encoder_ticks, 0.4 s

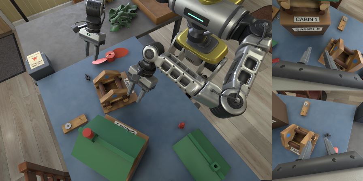R joints 83 69 -75 115 -104 73 32, 489 -277 185, 48 13 -87, 26 -97 0, 42. L joints 81 18 -77 104 -126 99 81, 485 19 171, 50 1 -87, 3 -100 0, 42. Torso joints 358. Base. Camera 673 261 771, -31 -37 -88, -72 69 -4
2993,2833,1194,3352,865,2876,2407,42,2974,2252,1175,3237,617,3171,2969,42,358,0,0,2048

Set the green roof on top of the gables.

3002,2832,1199,3350,873,2887,2405,42,3048,2413,1070,3337,693,3211,3241,42,351,0,0,2048
